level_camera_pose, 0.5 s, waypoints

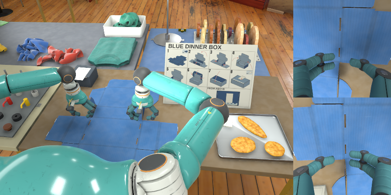R -54 750 724, -6 100 1, -99 -6 12, 31, tips 0 -25 130, 12 24 131, -12 23 131. L -324 751 758, 7 100 1, -99 7 14, 32, tips 0 25 130, 12 -24 131, -12 -24 130. Base. Camera 805, -3 65 76, 100 5 0
R486688431494600501401494512031t500500500i500500500m500500500 L419688440507600501401507514032t500500500i500500500m500500500 B500500500

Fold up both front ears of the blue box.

R495692403487599502402487512032i500501500 L403692416514599499402514513032t500500501
